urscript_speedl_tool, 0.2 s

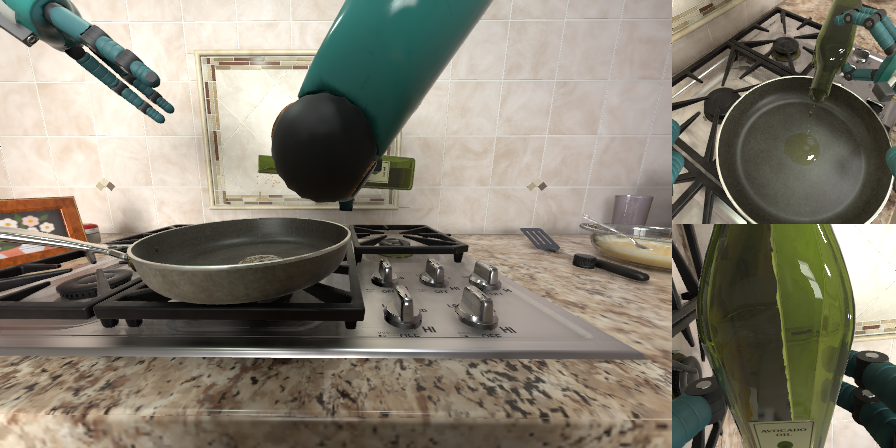R 25 -22 397, 14 0 99, 4 -100 -1, 52, tips 0 -36 145, 12 33 147, -12 33 147. L -251 -118 334, 65 63 43, 54 0 -84, 126, tips 0 76 145, 12 -74 147, -12 -74 147. Base. Head 0 10. Camera 185, 0 18 98, 100 0 0

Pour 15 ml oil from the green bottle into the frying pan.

speedl(in_tool([0.000, 0.000, 0.000, 0.00, 0.00, 0.00]), a=5) # right
rq_move(179) # right
set_thumb([0.000, 0.000, 0.000]) # right
set_index([0.000, 0.000, 0.000]) # right
set_middle([0.000, 0.000, 0.000]) # right
speedl(in_tool([0.000, 0.000, 0.000, 0.00, 0.00, 0.00]), a=5) # left
rq_move(0) # left
set_thumb([0.000, 0.000, 0.000]) # left
set_index([0.000, 0.000, 0.000]) # left
set_middle([0.000, 0.000, 0.000]) # left
set_base([0.000, 0.000, 0.00])
set_head([0.00, 0.00])
